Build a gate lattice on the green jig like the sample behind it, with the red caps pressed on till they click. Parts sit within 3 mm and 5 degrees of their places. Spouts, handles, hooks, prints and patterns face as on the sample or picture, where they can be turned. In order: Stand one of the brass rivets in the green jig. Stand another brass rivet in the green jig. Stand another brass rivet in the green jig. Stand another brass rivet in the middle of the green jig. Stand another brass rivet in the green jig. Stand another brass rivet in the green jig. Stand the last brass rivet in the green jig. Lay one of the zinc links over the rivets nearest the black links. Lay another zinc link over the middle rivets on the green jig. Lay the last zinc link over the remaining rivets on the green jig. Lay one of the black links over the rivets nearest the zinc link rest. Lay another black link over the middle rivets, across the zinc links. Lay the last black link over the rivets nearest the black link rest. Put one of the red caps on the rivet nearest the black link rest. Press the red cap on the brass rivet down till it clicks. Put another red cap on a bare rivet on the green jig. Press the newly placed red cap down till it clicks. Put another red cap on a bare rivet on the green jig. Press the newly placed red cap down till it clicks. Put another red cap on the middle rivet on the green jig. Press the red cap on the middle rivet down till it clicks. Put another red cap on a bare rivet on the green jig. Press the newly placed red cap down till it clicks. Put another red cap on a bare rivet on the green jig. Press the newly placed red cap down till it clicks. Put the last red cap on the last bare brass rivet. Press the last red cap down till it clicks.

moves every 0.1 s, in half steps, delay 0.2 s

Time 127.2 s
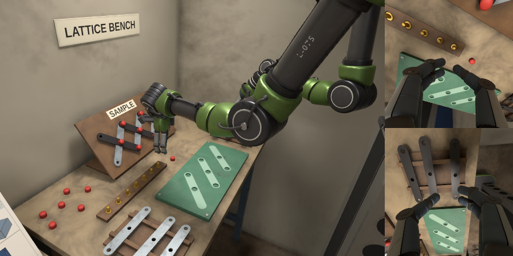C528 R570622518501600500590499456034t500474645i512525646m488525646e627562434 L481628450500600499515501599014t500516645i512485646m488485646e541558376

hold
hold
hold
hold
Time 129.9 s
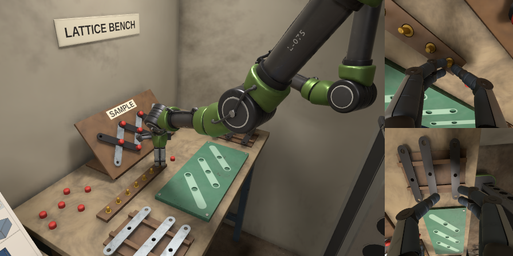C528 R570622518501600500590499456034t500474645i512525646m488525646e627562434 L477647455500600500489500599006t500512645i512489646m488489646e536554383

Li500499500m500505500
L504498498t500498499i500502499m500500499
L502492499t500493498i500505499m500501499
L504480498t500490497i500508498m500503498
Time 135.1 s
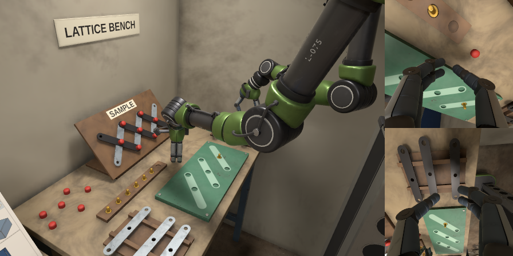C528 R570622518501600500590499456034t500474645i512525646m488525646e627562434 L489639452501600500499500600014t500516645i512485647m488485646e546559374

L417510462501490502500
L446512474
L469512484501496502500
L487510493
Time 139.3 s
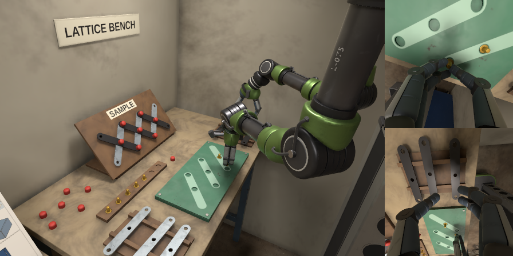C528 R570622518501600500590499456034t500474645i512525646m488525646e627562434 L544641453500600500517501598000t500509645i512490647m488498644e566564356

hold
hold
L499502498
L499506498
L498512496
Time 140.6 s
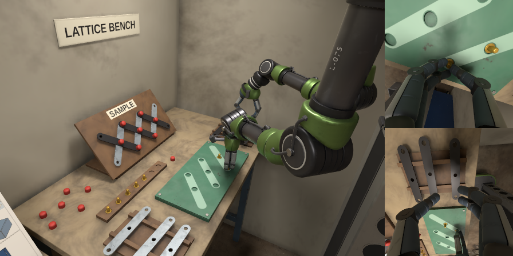C528 R570622518501600500590499456034t500474645i512525646m488525646e627562434 L545646453500600500517500598000t500510645i512489647m488497644e565564357

L498484496t500505500i500495500m500493502
L487472496m500492502
L470464491t500502500i500499499
L440464484501498502500m500496501
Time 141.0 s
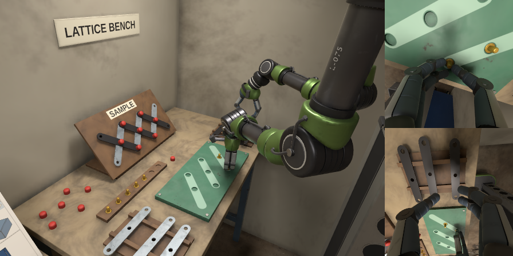C528 R570622518501600500590499456034t500474645i512525646m488525646e627562434 L544645453500600500518500598010t500515645i512485647m488491645e566564356

L411470477501496502500i500501500
L383480471500494500500m500498501
L365488467500494500500
L355494465500492500500
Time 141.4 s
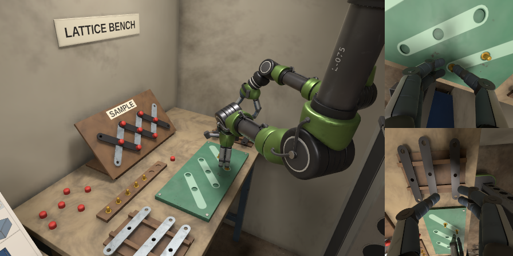C528 R570622518501600500590499456034t500474645i512525646m488525646e627562434 L535640450500600500516500599014t500516645i512485647m488486646e565564356

L352498463
L350498463501492502500
L350498463501492502500
L350498463499492503500
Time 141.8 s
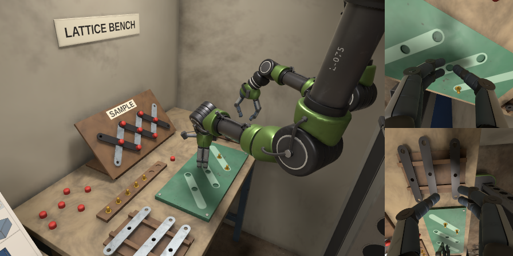C528 R570622518501600500590499456034t500474645i512525646m488525646e627562434 L513639445500600500513500599014t500516645i512485647m488485647e560563361

L350498463498492501500
L352500463498492501500
L359500463500494500500
L377506467501494502500
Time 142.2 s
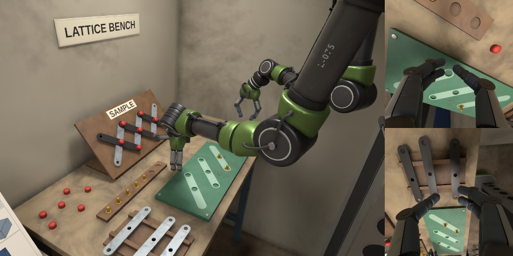C528 R570622518501600500590499456034t500474645i512525646m488525646e627562434 L489639440500600500508500600014t500516645i512485647m488485647e549561368

L401510475
L436512482
L463512490
hold
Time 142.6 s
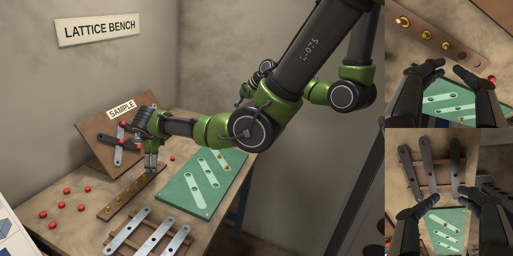C528 R570622518501600500590499456034t500474645i512525646m488525646e627562434 L470641435500600500506500600014t500516645i512485647m488485647e537557373

L495504498
hold
L501500497500498500500
hold
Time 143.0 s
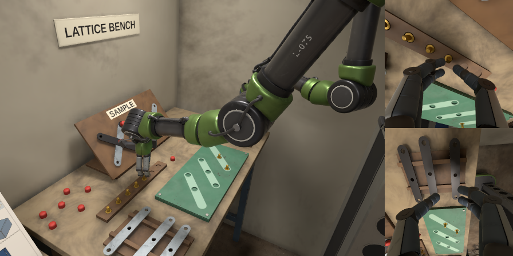C528 R570622518501600500590499456034t500474645i512525646m488525646e627562434 L467642435500600500505500600014t500516645i512485647m488485647e535556373

hold
L502502499
L502508499
L502518499
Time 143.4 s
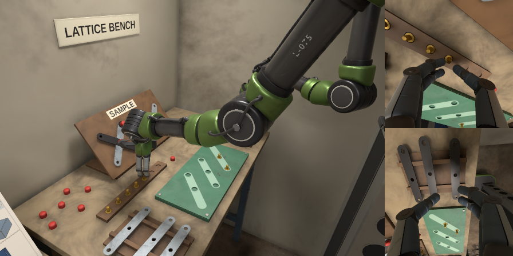C528 R570622518501600500590499456034t500474645i512525646m488525646e627562434 L467642434500600500504500600014t500516645i512485647m488485647e535556373

L502524499t500496500i500505500m500504500
L502524499498500501500t500495500m500505500
L502520499t500495500i500506500m500505500
Lt500495500i500506500m500505500
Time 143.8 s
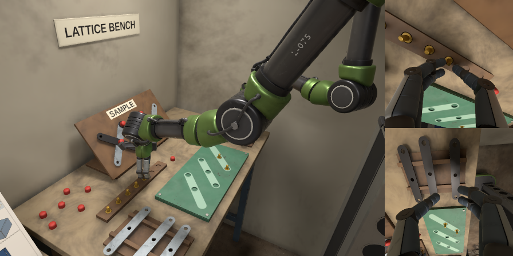C528 R570622518501600500590499456034t500474645i512525646m488525646e627562434 L467646434500600500504500600009t500513645i512488647m488488647e533555374

Lt500500501i500501500m500505500
Lt500501500i500500499m500505500
Lt500496498i500505498m500502499
L502498499t500492496i500508497m500503497
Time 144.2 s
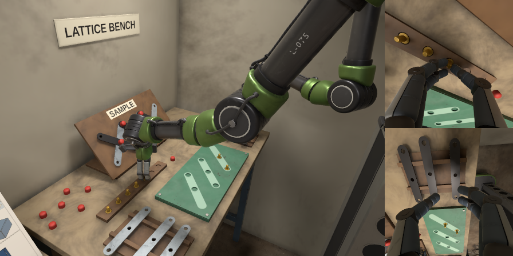C528 R570622518501600500590499456034t500474645i512525646m488525646e627562434 L467647434500600499504501600004t500512646i512489647m488493647e533555375

L502492499t500489495i500510496m500505496
L504480498m500504498
L507468501t500492497i500511496
L521458509m500501500
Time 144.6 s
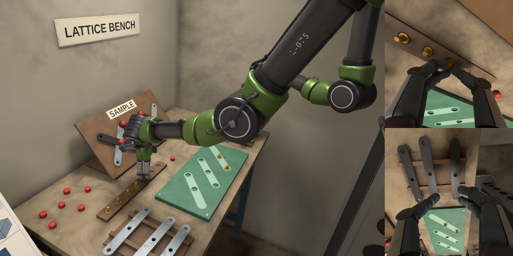C528 R570622518501600500590499456034t500474645i512525646m488525646e627562434 L467646434500600499505501600000t500508644i512490647m488498644e533555374

L538456521
L564464536500498500500t500493497
L585474550
L607486562
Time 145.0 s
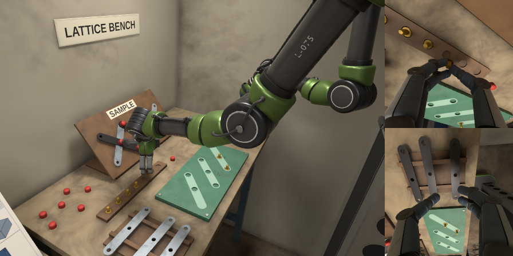C528 R570622518501600500590499456034t500474645i512525646m488525646e627562434 L471640437499600500504501600000t500508644i512490647m488498644e539558373

L617494568500498500500
L623496571
L624498573502498499500
L626498572502498499500
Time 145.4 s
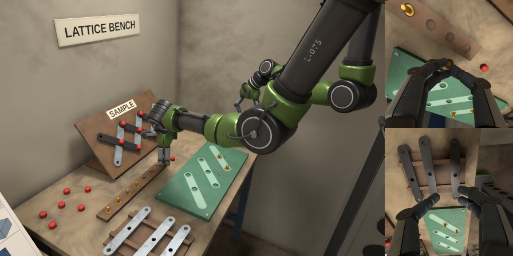C528 R570622518501600500590499456034t500474645i512525646m488525646e627562434 L488639447499600499503501600000t500508644i512490647m488498644e548560372

L624500573
L619502568502498499500
L609506562
L589510550502498499500
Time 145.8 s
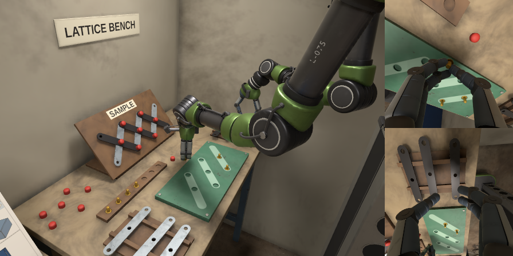C528 R570622518501600500590499456034t500474645i512525646m488525646e627562434 L507639459499600499502501600000t500508644i512490647m488498644e554561372

L567516537
L542518523500498500500
L522516511t500494498i500512495
hold
